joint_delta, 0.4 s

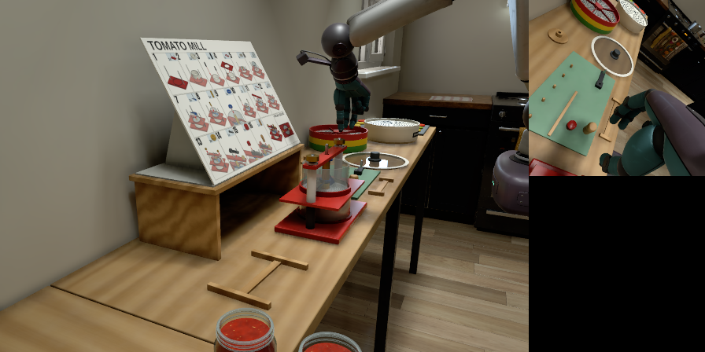R joints -38 29 -28 91 -23 75 113, 514 31 207, -1 0 -100, -5 -100 0, 42, tips 15 18 124, 24 75 126, 7 75 125, -10 40 66, -21 39 60. Torso joints 706. Base. Camera 195 1102 395, 44 -85 -29, -89 -46 0

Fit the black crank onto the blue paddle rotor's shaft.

R538451500616413302375499t499500500i500500500r500500500l500500500 B500500500
